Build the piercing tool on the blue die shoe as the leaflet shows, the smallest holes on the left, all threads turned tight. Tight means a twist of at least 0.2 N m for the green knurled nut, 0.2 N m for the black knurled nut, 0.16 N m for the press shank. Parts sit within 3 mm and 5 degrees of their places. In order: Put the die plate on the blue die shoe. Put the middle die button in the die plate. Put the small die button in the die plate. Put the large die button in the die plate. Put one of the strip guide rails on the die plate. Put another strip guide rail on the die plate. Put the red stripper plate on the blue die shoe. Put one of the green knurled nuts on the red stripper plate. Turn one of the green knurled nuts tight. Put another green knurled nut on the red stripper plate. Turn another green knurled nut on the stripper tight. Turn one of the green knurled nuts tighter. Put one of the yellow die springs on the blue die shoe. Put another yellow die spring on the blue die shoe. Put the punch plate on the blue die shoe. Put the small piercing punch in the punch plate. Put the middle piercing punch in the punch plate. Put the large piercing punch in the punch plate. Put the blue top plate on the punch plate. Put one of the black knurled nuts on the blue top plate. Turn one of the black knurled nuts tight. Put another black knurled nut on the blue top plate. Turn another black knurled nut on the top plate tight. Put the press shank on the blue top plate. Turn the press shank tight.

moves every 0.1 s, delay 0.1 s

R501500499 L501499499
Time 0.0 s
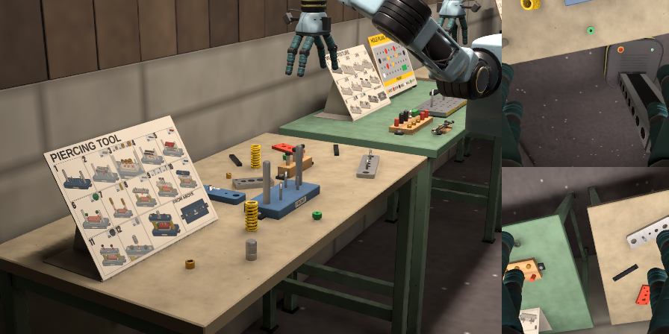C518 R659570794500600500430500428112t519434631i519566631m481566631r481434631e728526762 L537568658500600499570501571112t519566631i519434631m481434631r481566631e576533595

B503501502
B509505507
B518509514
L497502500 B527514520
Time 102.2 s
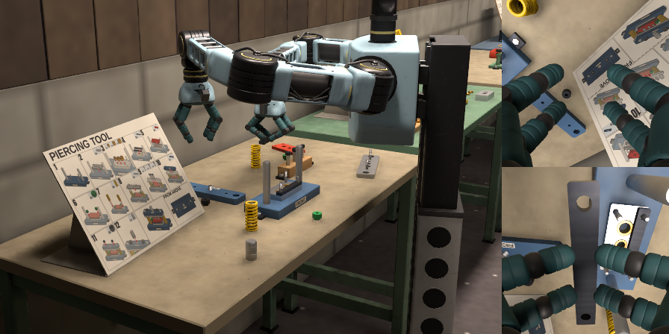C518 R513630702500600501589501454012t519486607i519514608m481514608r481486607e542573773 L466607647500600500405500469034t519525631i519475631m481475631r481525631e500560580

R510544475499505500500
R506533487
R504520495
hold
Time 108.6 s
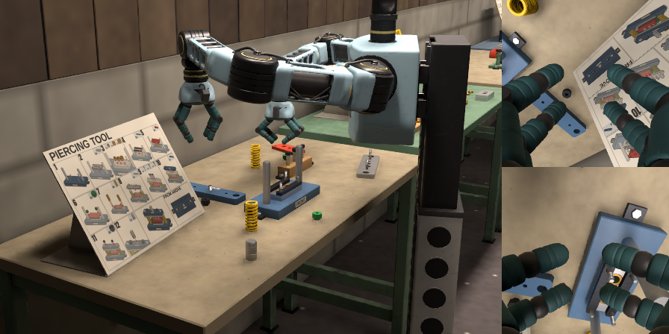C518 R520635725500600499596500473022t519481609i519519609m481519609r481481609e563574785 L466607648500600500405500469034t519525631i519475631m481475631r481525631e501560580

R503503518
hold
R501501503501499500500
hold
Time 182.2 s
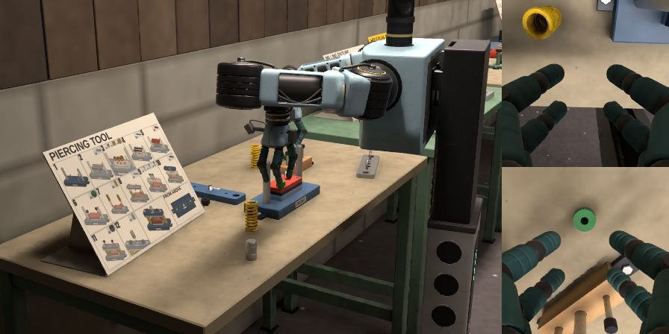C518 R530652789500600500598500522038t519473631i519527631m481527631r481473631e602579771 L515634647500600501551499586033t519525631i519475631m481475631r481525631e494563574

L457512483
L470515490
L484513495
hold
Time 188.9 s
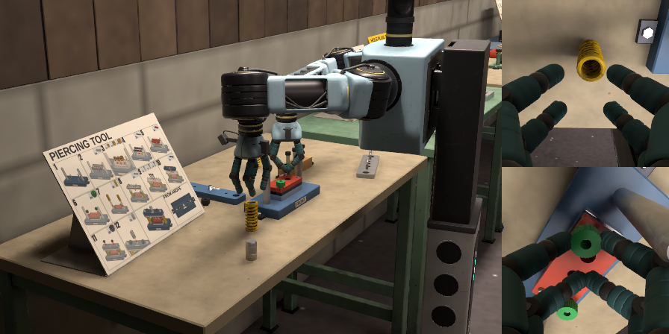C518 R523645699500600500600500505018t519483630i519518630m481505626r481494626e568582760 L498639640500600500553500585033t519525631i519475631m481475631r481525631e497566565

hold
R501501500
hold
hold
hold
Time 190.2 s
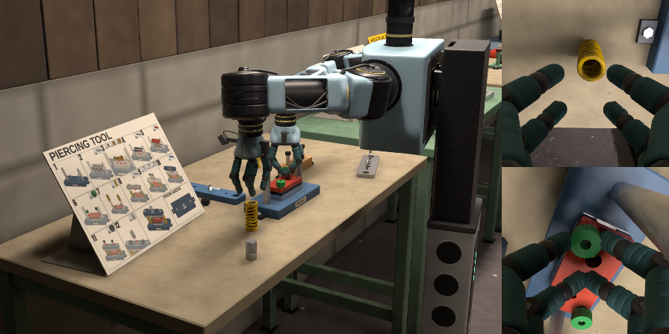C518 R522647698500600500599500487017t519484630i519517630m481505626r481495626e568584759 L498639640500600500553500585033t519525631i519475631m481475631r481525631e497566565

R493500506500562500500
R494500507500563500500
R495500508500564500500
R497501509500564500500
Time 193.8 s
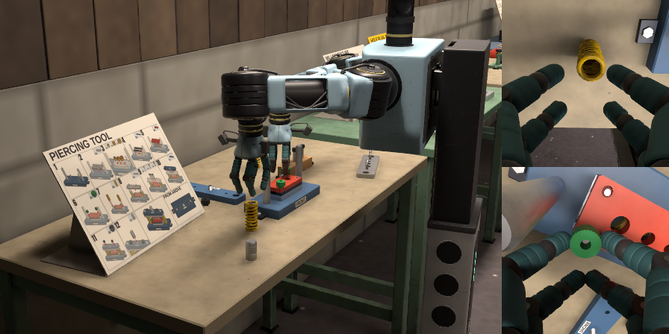C518 R519647704500600500488500401022t518481631i519519631m481507628r481492628e570588760 L499639640500600500553500585033t519525631i519475631m481475631r481525631e497566565

R502500492500448500500t500498500
R503499491500440500500t500499500i500501500m500507501r500493501
R506499491500437500500m500509502r500491502
R507499492500436500500m500509503r500491503
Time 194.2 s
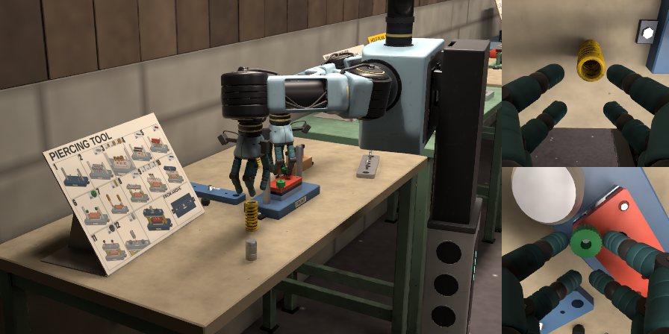C518 R519647702500600500534500406026t518479631i519522631m481511628r481489628e569587759 L498639640500600500553500585033t519525631i519475631m481475631r481525631e497566565

R508500493500436500500m500507502r500493502
R509500494500437500500e498492501
R510500495500437500500m500503501r500497501
R510499497500440500500t500504500i500495500m500497501r500503501
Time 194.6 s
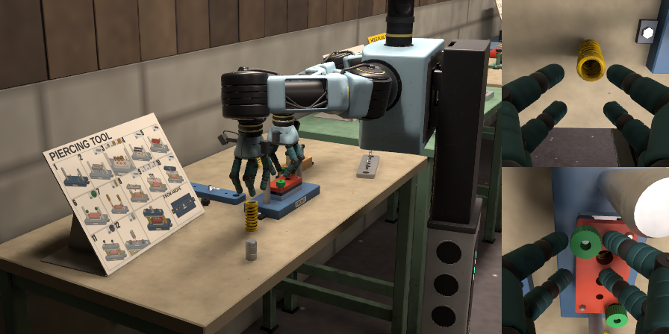C518 R521647699500600500591500458027t518479631i519522631m481520630r481480630e568585759 L498639640500600500553500585033t519525631i519475631m481475631r481525631e497566565

R508499499500456500500
Rt501500500i500499500m500499500r500501500
Rt500505498i500492497m500492497r500507497
Rt500511496i500483493m500484493r500516493
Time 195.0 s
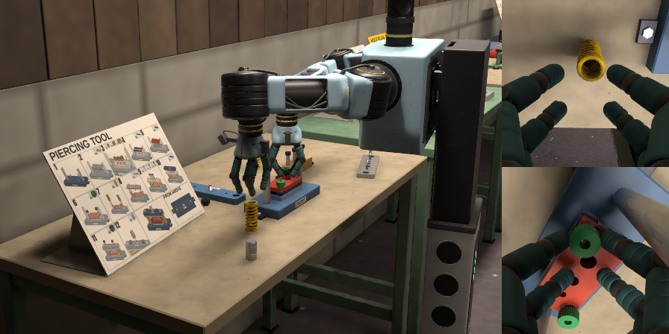C518 R523647698500600500600500503022t519480631i519519631m481518631r481482631e568583760 L498639640500600500553500585033t519525631i519475631m481475631r481525631e497566565

Rt500515494i500478490m500479490r500521490
Rr500515493
Rt500515495i500478491m500490496r500509496
Rt500513496i500479492m500492497r500508497
R499499500500510500500i500480493m500493498r500507498
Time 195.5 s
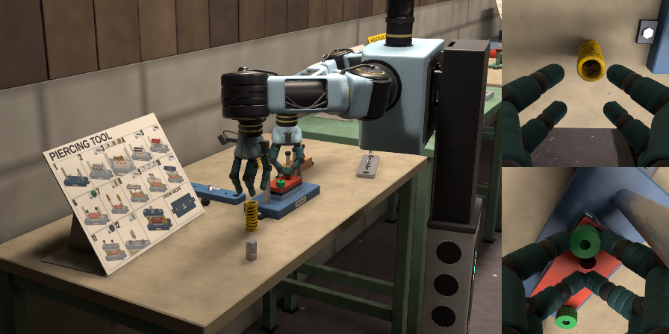C518 R523647698500600500600500504018t519483630i519517630m481505626r481494626e568583760 L498639640500600500553500585033t519525631i519475631m481475631r481525631e497567565

R497499500500529500500t500511496i500482493m500495498r500506498
R494500501500546500500t500510497i500484494m500497499r500503499
R493500503500557500500t500508497i500487495m500499499r500501499
R493500504500562500500t500507498i500489496m500501500r500499500
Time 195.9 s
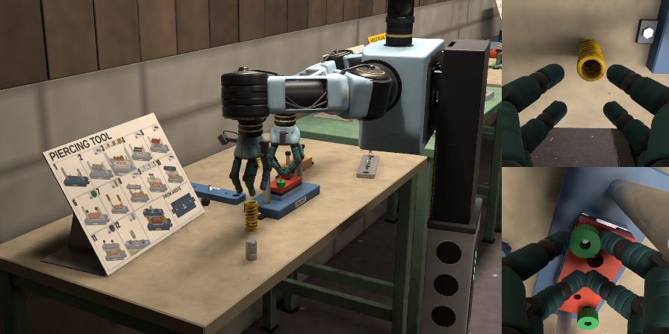C518 R522647699500600500596500472019t519483631i519517631m481506627r481493627e568584759 L498639640500600500553500585033t519525631i519475631m481475631r481525631e497566565

R493500506500563500500t500506499i501490497m500502501r500498501e500503499
R494500507500564501500i501491497m500502501r500498501
R495500508500564501500t500506498i501491497
R497500509500564500500t500505498i501492497m500502501r500498501
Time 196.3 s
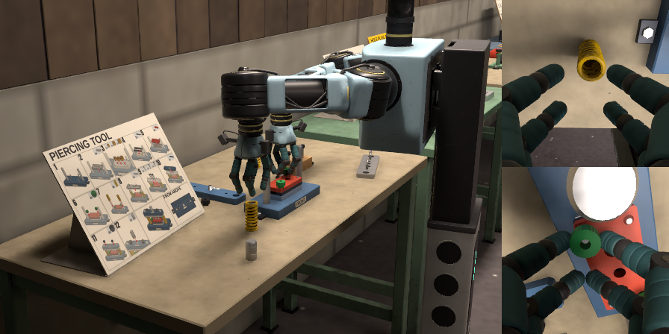C518 R519647701500600500556500417019t519482631i519518631m481508628r481491628e568586759 L498639640500600500553500585033t519525631i519475631m481475631r481525631e497566565

R499500509500563500500t500504499i501493498m500503501r500497501
R500500508500553500500t500502499i500497499m500501500r500499500
R501500505500534500500t500501500i500499500m500499499r500501499
R501500501500506500500t500498500i500502500m500501499r500499499
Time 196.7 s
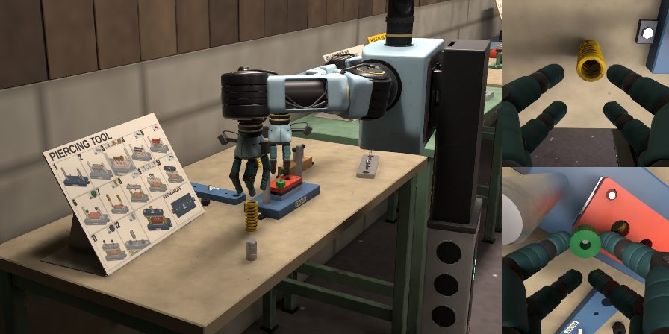C518 R519647703500600500494500400021t519482631i519519631m481510629r481490628e570588760 L498639640500600500553500585033t519525631i519475631m481475631r481525631e497566565

R501500496500476500500t500496500i500504500m500503500r500497500
R502500493500455500500
R503499491500443501500t500499500i500502500m500504501r500496501e493493497
R504499491500438501500i500500499m500507502r500494502
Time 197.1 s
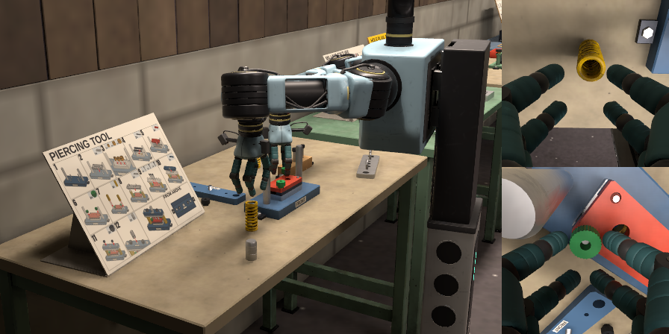C518 R519647702501600500517500402028t519478631i519522631m481512628r481488628e570588759 L498639640500600500553500585033t519525631i519475631m481475631r481525631e497566565

R506499491500437500500i500499500m500507502r500493502
R508499492500437500500m500506502r500494502
R508499493500437500500m500504501r500496501
R509500495500436500500m500503501r500497501
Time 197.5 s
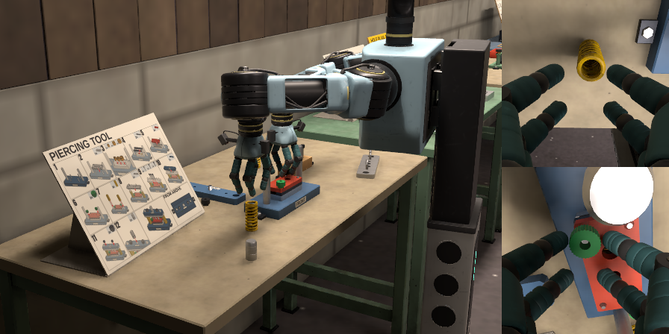C518 R520647700500600500576500436027t519479631i519522631m481519630r481481630e568586759 L498639640500600500553500585033t519525631i519475631m481475631r481525631e497566565

R510500497500436500500
R509499498500447500500t500502499i500495498m500497499r500503499
R507499499500466500500t500511496i500483494m500483494r500517494
R502499500500494500500t500503499i500494498m500494498r500506498e499496500
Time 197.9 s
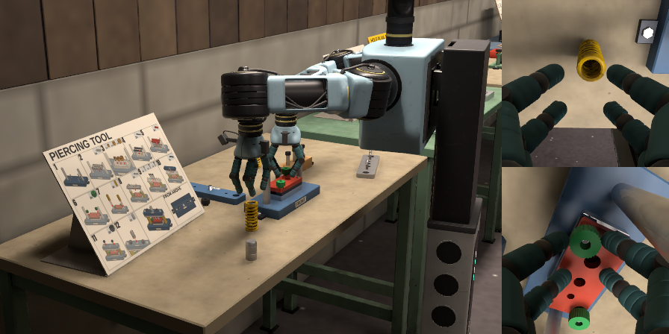C518 R523647698500600500600500496023t519480630i519519630m481519630r481481630e568584759 L498639640500600500553500585033t519525631i519475631m481475631r481525631e497566565

R497500501500523500500t500511496i500482493m500484493r500516494
R494500501500545500500t500520491i500469484m500477487r500523487
R492500503500557500500t500521490i500468482m500477486r500523486
R492499504500562500500t500521491i500469483m500482490r500518490
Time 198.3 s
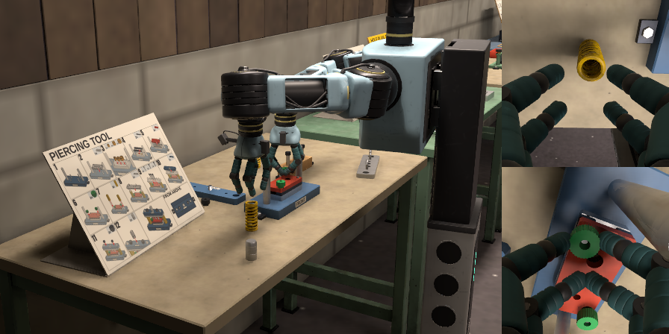C518 R522647699500600500596500473018t519483629i519517630m481505625r481495626e568584759 L498639640500600500553500585033t519525631i519475631m481475631r481525631e497566565

R493499506500563500500t500519493i500471485m500484492r500516492
R494499507500564500500t500517494i500472487m500486493r500514493
R495499508501564500500t500516494i500474487m500487493r500513493
R497500509501564500500t500514494i500476489m500490494r500511494e504504502
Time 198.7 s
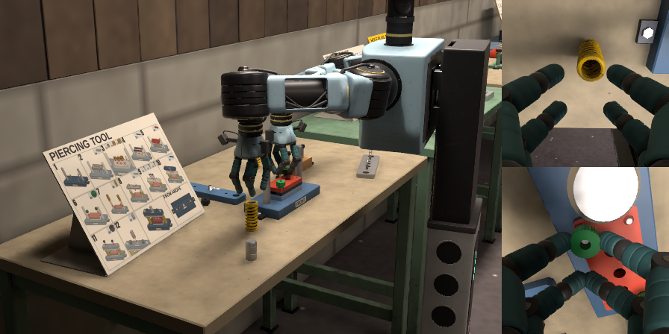C518 R519647701500600500556499417018t519483630i519517630m481505626r481494626e568586759 L498639640500600500553500585033t519525631i519475631m481475631r481525631e497566565

R499500510501563500500t500513496i500478491m500492496r500508496e505502503
R500499508500553501500t500506498i500489496m500496498r500504498
R501499505500534501500t500501500i500499500m500499500r500501500
R501500501500506500500t500498500i500502500m500502500r500498500
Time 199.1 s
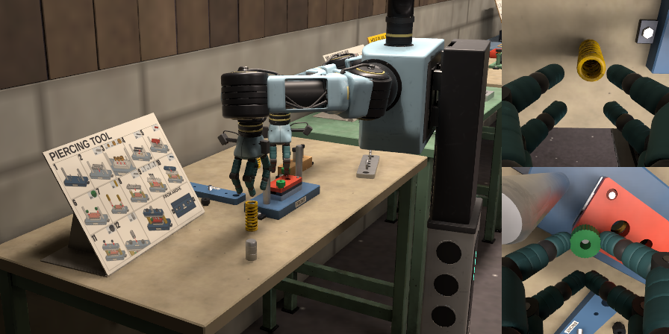C518 R519647703500600500494500400019t518482630i519518630m481506626r481494627e570587760 L498639640500600500553500585033t519525631i519475631m481475631r481525631e497566565

R501500496500477500500t500498500i500502500m500502500r500498500
R502500493500455500500
R503499491500443500500
R504499491500438500500
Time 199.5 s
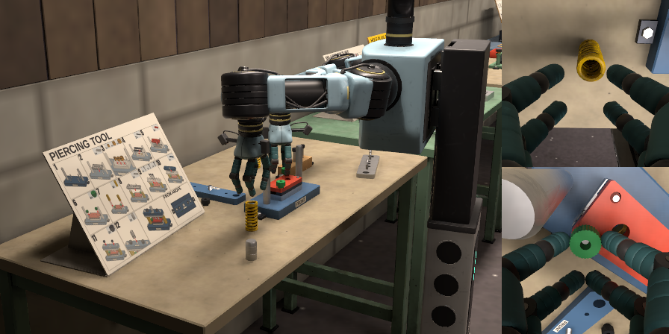C518 R519647703500600500509500400024t518480630i519520631m481508627r481492627e570587759 L498639640500600500553500585033t519525631i519475631m481475631r481525631e497566565

R506500491500437500500
R508500492500436500500t500501499m500502500r500498500
R509499493500436500500e497492500
R509499495500436500500t500501500e498491501
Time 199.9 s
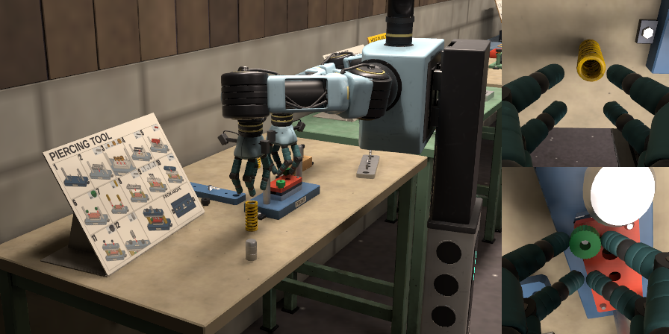C518 R520647700500600500577500436024t518480630i519520631m481509627r481491627e568586759 L498639640500600500553500585033t519525631i519475631m481475631r481525631e497566565

R510499496500437500500t500501500e500490503
R509500498500447500500i500494498m500502502r500499502e501494502
R506500499500466500500t500512496i500478491m500487495r500513495
R502500500500494500500t500521491i500467482m500475486r500526486
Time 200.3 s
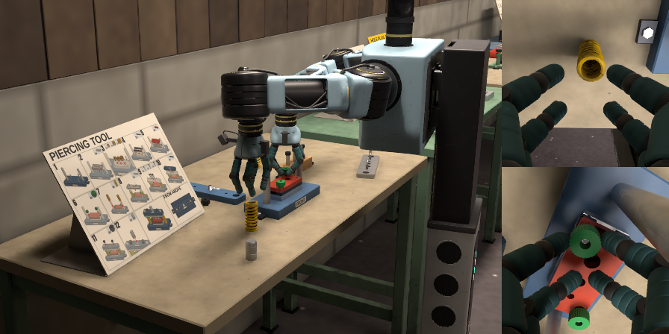C518 R523647698500600500600500490023t518481630i519519630m481510627r481489627e568583759 L498639640500600500553500585033t519525631i519475631m481475631r481525631e497566565

R497499501500524500500t500521490i500466481m500474484r500526484
R494499502500545500500t500520491i500469483m500479487r500522487
R492499503500557500500t500518493i500471486m500481490r500519490
R492499504500562501500t500516494i500473487m500483491r500517491
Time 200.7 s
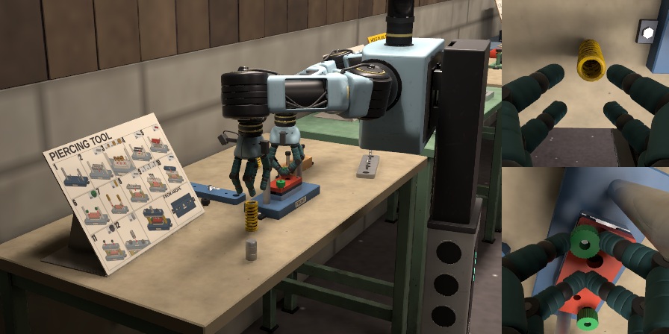C518 R522647699500600500598500480018t518483629i519517630m481505626r481495626e568584759 L498639640500600500553500585033t519525631i519475631m481475631r481525631e497566565

R493499506500563501500t500515494i500474488m500484492r500516491
R494500507500564500500t500513495i500476489m500486493r500514492e501504500
R496500508500564500500t500512496i500479491m500489494r500512494
R497499509500564500500t500511497i500480492m500490495r500510495
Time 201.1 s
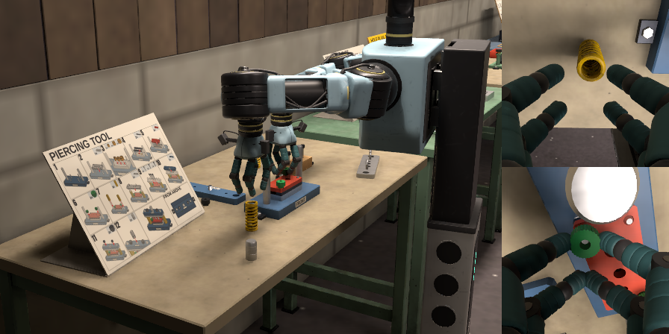C518 R519647700500600500556500417018t518483629i519517630m481505627r481495627e568586759 L498639640500600500553500585033t519525631i519475631m481475631r481525631e497566565

R499499510500563500500t501510497i500481493m500491496r500509496
R500500509500553500500t501510497i500483494m500492496r500508496
R501500506500534500500t500509497i500485494m500494497r500507497
Rt500507498i500486495m500495498r500505498
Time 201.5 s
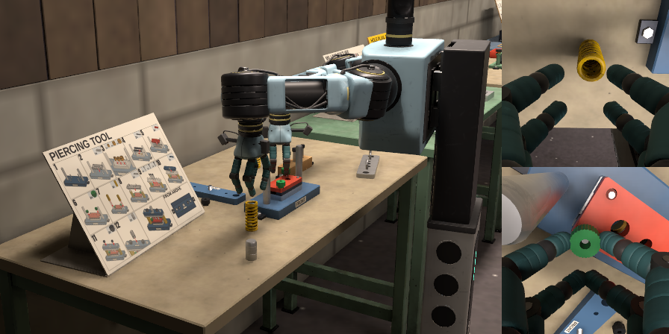C518 R519647703500600500499500400019t519482630i519517630m481506627r481494628e570588760 L498639640500600500553500585033t519525631i519475631m481475631r481525631e497567565

Rt500506498i500487495m500497498r500504498
Ri500488496m500497499r500503499
Rt500505498i500489496m500498499r500502499
Rt500504499i500492497m500498499r500501499
Rt500501500i500497500m500499500r500501500
R501500499500496500500t500499500i500501500m500501500r500499500
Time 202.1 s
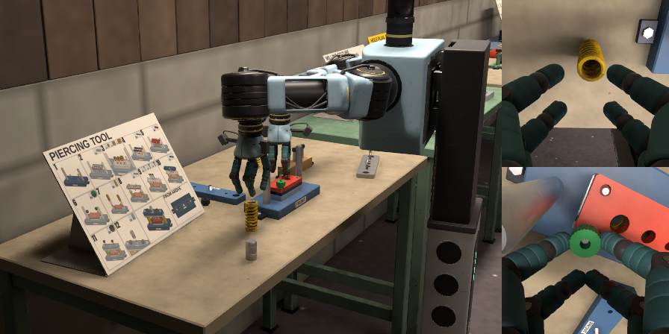C518 R519647704500600500485500401020t518482630i519518631m481507628r481493628e571588760 L498639640500600500553500585033t519525631i519475631m481475631r481525631e497567565

R501500497500480500500t500497500i500503500m500503500r500497500
R501500494500462500500t500497500m500503500
R502500492500447500500
R504499491500440500500t500502500e493493497
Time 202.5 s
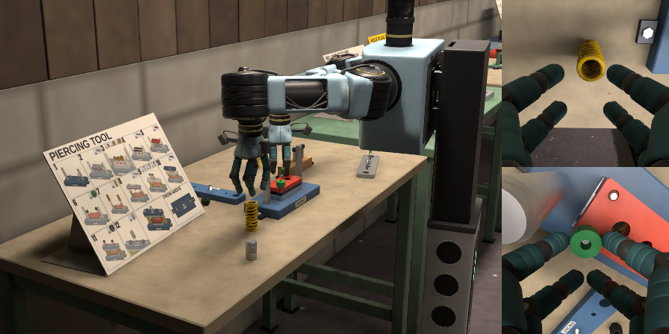C518 R519648703500600500510500400026t518479630i519521631m481509628r481491628e570588760 L498639640500600500553500585033t519525631i519475631m481475631r481525631e497567565

R505499491500438501500t500501500m500507501r500492501e494492498
R507499491500437501500m500509502r500491502e496493499
R508499492500437500500t500499501m500509502r500491502e496493499
R509500494500436500500m500506502
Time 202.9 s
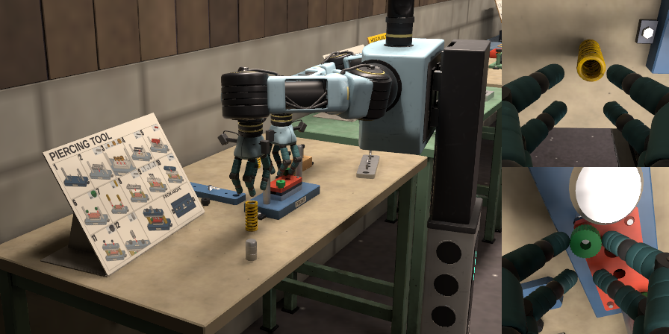C518 R520647700500600500564500423025t518480630i519521631m481514629r481485629e568586759 L498639640500600500553500585033t519525631i519475631m481475631r481525631e497567565

R510500496500436500500m500504501r500496501
R510499498500440500500t500504500i500496500m500498501r500502501
R508499499500457500500
R504499499500479500500t500501500i500499500m500499500r500501500
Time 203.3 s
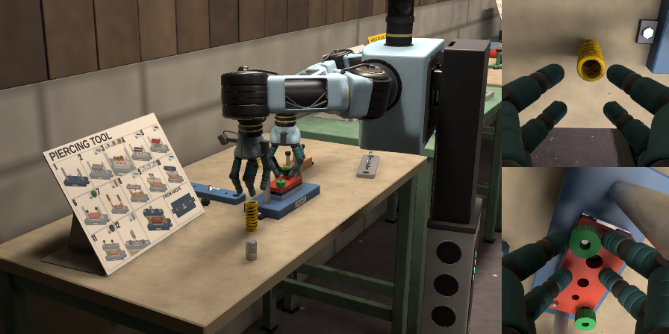C518 R523647699500600500600500490023t518481631i519520631m481519631r481481631e568584759 L498639640500600500553500585033t519525631i519475631m481475631r481525631e497566565

R500500500500509500500t500507497i500489496m500489496r500510496
R496500501500535500500t500514494i500479491m500480491r500520491
R493500502500552500500t500516493i500476489m500479490r500522490
R492499503500560500500t500516494i500477490m500486493r500514493
